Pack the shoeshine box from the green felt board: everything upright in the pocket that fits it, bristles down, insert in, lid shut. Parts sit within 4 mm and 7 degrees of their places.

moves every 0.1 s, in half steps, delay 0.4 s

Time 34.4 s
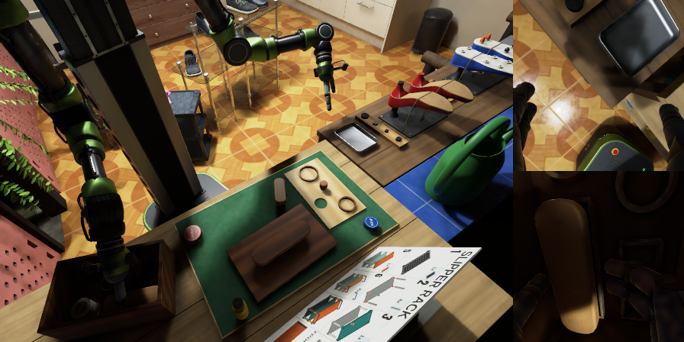C550 R404687309505597477481523595059t500440645i512516645m488516645e355621412 L561676489524595480478485404126t500575645i512426647m488426647e470616491

Rt500501502
hold
hold
R499482502
R499464502t500503499
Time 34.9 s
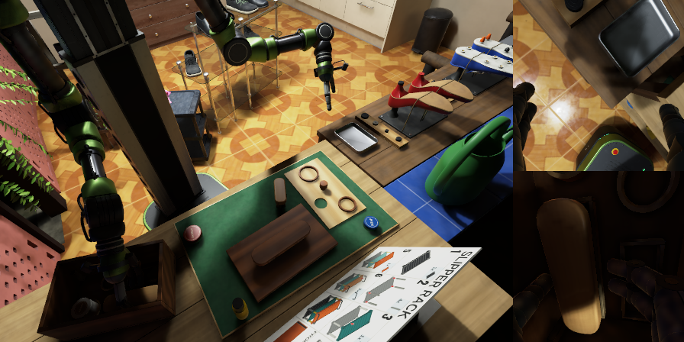C550 R404687308505597477481523595057t500443645i512517646m488517646e355621412 L561676489524595480478485404126t500575645i512426647m488426647e470616490

R499438502t500503498
R497420500t500501498
R499402502t500499500i500500501
R502396507503502500500m500500501
R518412532507510501500t500498501i500500501
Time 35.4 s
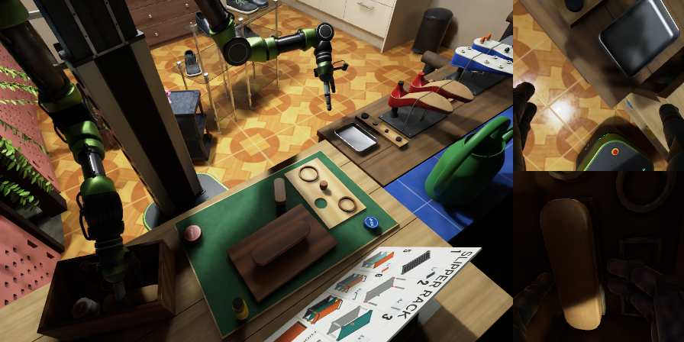C550 R404685309505597477481523595056t500444647i512517646m488517646e355621412 L561676489524595480478485404126t500575645i512426647m488426647e470616491

R532434559513520503500t500499500m500500501
R543458581517526504500
R546474586519528502500
R543486581517526501500
R537492566514520501500
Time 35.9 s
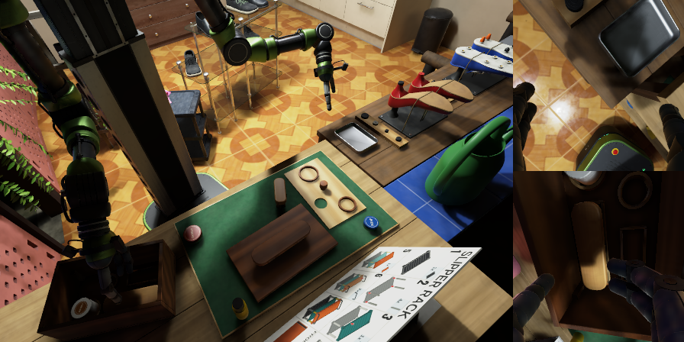C550 R405665311505598478483522596057t500444646i512518646m488518646e354621413 L561676489524595480478485404126t500575645i512426647m488426647e470616491

R523496542
hold
hold
hold
hold
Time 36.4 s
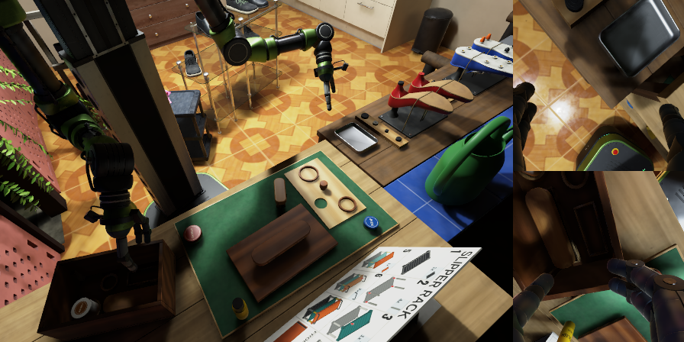C550 R414659327500599489501511599057t500443645i512518647m488518647e353621410 L561676489524595480478485404126t500575645i512426647m488426647e470616490

B501501501
R497500500 B504506505
B510516513
B518528523
B525538531
B529546537
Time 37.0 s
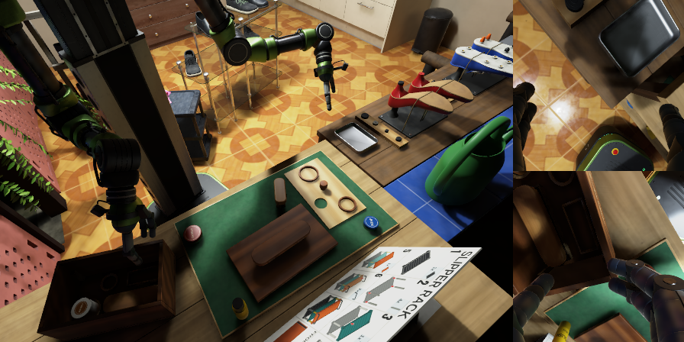C550 R416659330500600491503509600057t500443645i512518647m488518647e354621409 L561676490524595480478485404126t500575645i512426647m488426647e470616491

B531551540
B532552542
B531550541
B528545538
B524538532
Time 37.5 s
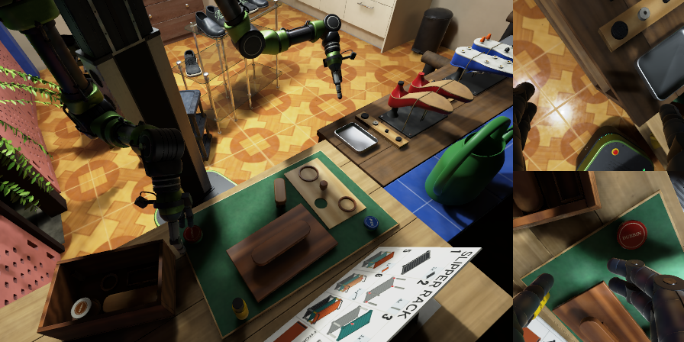C550 R446659338501600492493508599057t500443645i512518647m488518647e377621410 L576675510526595483487486402126t500575645i512426647m488426647e485616503

B519529524
B512519515
hold
hold
hold
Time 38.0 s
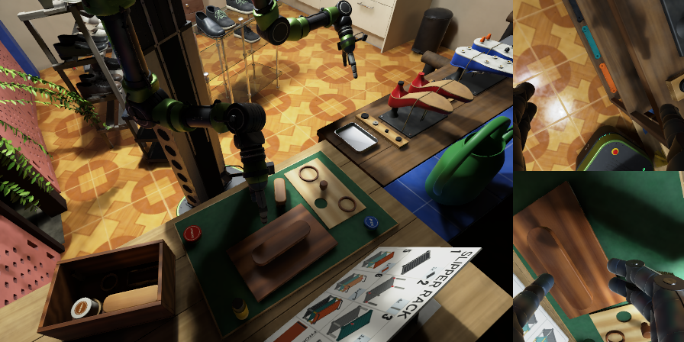C550 R492659357501600491479509597057t500443645i512518647m488518647e412621418 L595676546528595486501485401126t500575645i512426647m488426647e506616525

hold
hold
hold
hold
hold
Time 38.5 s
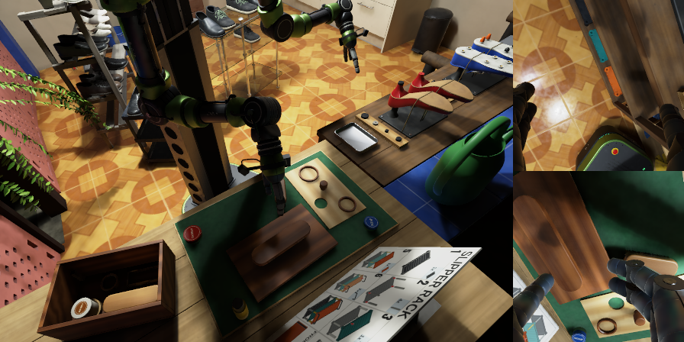C550 R499659360502600492476508597057t500443645i512518647m488518647e418621420 L597675552528595487504485401126t500575645i512426647m488426647e509616529

hold
hold
hold
hold
R500502503t500505500i500504500m500504500
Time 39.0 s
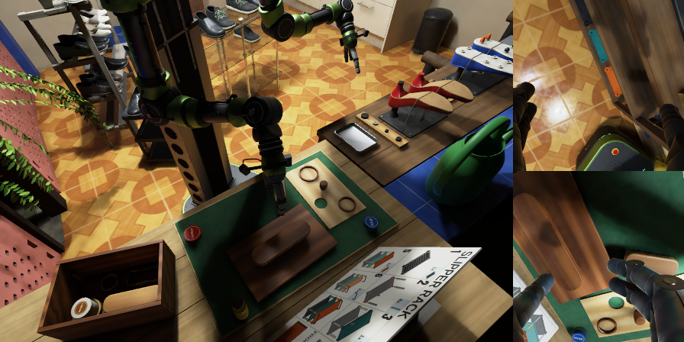C550 R500659361502600492476509597057t500443645i512518647m488518647e419621420 L598676553528595487504485401126t500575645i512426647m488426647e510616530

R500510517503504500500t500510500i500528500m500528500
R504520536506510501500t500501500i500534500m500533500
R508532556511516502500t500489500i500539499m500539499
R513538569514522502500t500483500i500529499m500529499
R513544577517524503500
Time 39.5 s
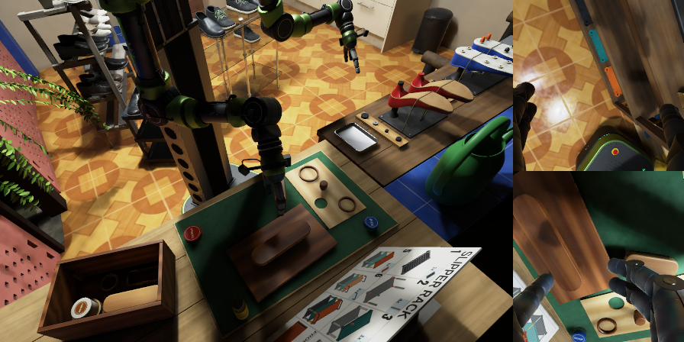C550 R500659360502600492476509597057t500444645i512518647m488518647e419621420 L598676552528595487504485401126t500575645i512426647m488426647e510616530

R513542577517524503500
R512538568516522501500
R508532556513516501500
R506520535
hold
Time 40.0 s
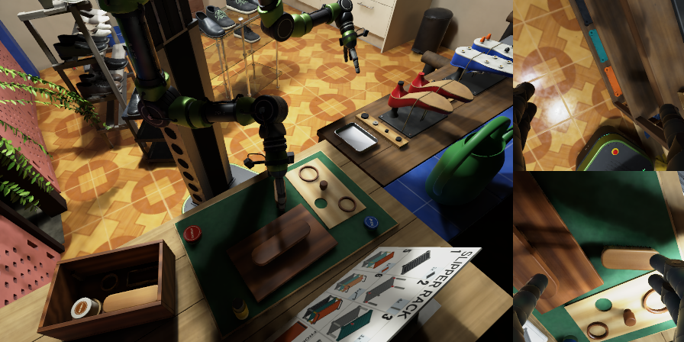C550 R503666372500600499488501599112t500434646i512564647m488563647e419622418 L598676552528595487504485401126t500575645i512426647m488426647e510616530

hold
R497500500
hold
hold
R496518498
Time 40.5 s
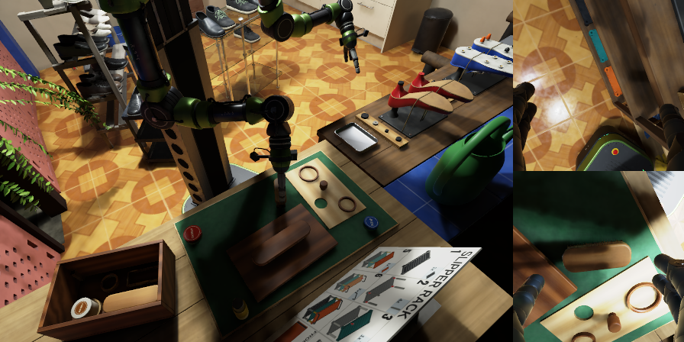C550 R505672383500600507499493600116t500432645i512566647m488566647e421622417 L598676552528595487504485401126t500575645i512426647m488426647e510616530

R494536499
R494554499
R494558499
R496554498
R497544500
R497528500
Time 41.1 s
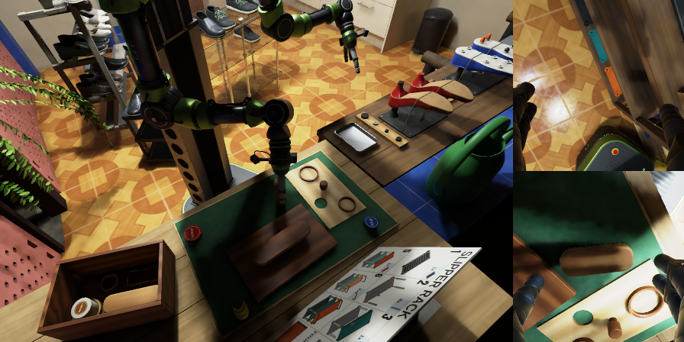C550 R505676383500600507499493600116t500432645i512566647m488566647e421622417 L598676552528595487504485401126t500575645i512426647m488426647e510616530

hold
hold
hold
hold
R499500498t500505500i500496500m500496500
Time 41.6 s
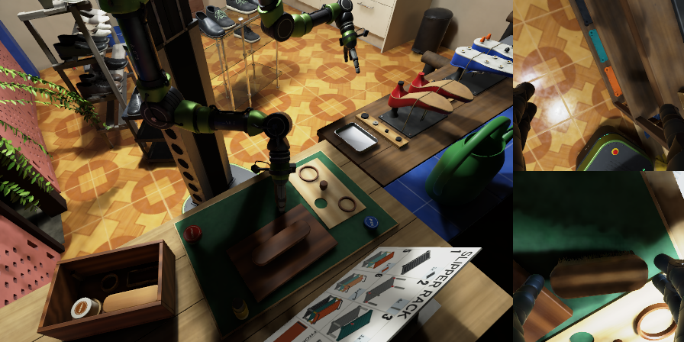C550 R505686383500600507499493600116t500432645i512566647m488566647e421622417 L598676552528595487504485401126t500575645i512426647m488426647e510616530

hold
Rt500505500i500496500m500496500
Rt500505500i500496500m500496500
Rt500505500i500496500m500496500
Rt500505500i500496500m500496500
Rt500505500i500496500m500496500
Rt500505500i500496500m500496500
Rt500502500i500496500m500496500
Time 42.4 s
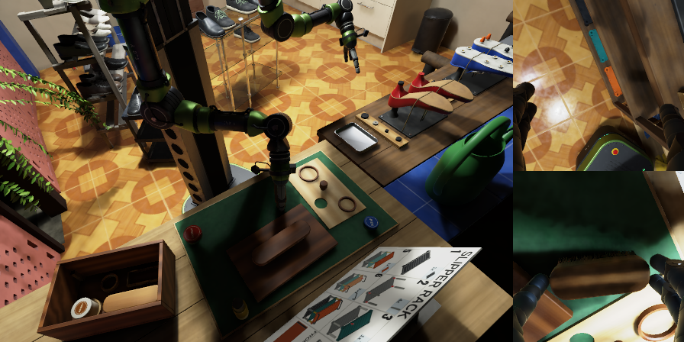C550 R505686383500600507499493600105t500438646i512561647m488561647e421622417 L598676552528595487504485401126t500575645i512426647m488426647e510616530

Rt500504500i500498500m500498500
Rt500511501i500493501m500493501
Rt500519500i500487501m500488501
R497488500500502500500t500520500i500485501m500486501
R497466500t500520500i500483501m500484501
R488442494500506500500m500483501
R473422483502514499500
R449416467502522499500
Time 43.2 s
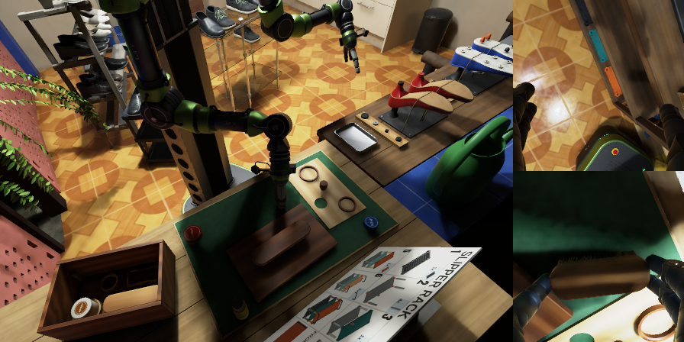C550 R505686383500600507499493600093t500446645i512557647m488556647e421622417 L598676552528595487504485401126t500575645i512426647m488426647e510616530

R428424451502530499500
R410436439501534502500
R399450432501538502500
R395460430503542500500
R394468428502544499500
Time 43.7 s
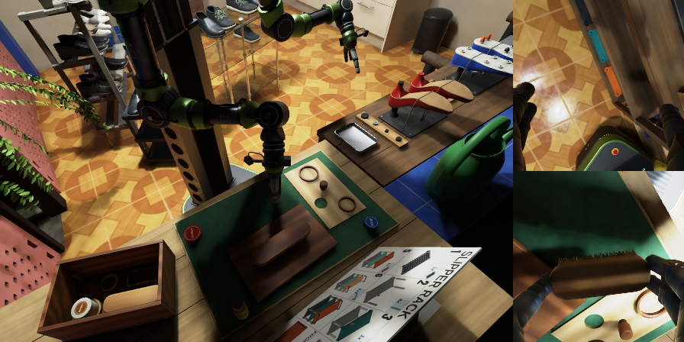C550 R499673380501600507508492599093t500446645i512557647m488556647e418621418 L598676552528595487504485401126t500575645i512426647m488426647e510616530

R393472429500546500500
R394476428501546502500
R395476430501546502500
R398478430501546502500
R399478432500546500500
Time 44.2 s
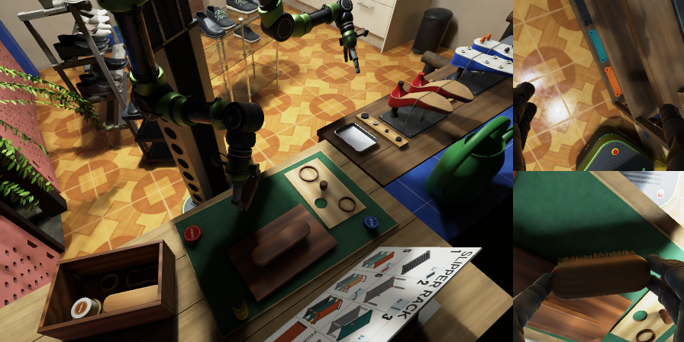C550 R478663366505600509537490592093t500446645i512556647m488556647e412620425 L598676552528595487504485401126t500575645i512426647m488426647e510616530

R399478432500546500500
R397478432500546500500
R395478430500546500500
R394478428500546500500
R392476425500544500500
